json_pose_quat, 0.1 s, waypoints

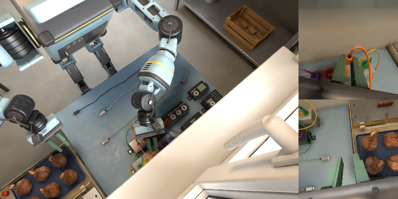R 476 -335 196, 57 6 -82, 10 -99 0, 22. L 706 -78 158, 72 -34 -61, -43 -90 -1, 12. Base. Camera 780 -191 991, -28 27 -92, 64 77 3
{"right": {"position": [0.476, -0.335, 0.196], "rotation": [0.015, -0.953, -0.048, -0.299], "gripper": 0.022}, "left": {"position": [0.706, -0.078, 0.158], "rotation": [0.096, 0.873, -0.200, 0.434], "gripper": 0.012}, "base": [0.000, 0.000, 0.000]}

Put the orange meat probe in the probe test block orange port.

{"right": {"position": [0.475, -0.335, 0.197]}, "left": {"position": [0.705, -0.077, 0.144], "gripper": 0.000}}
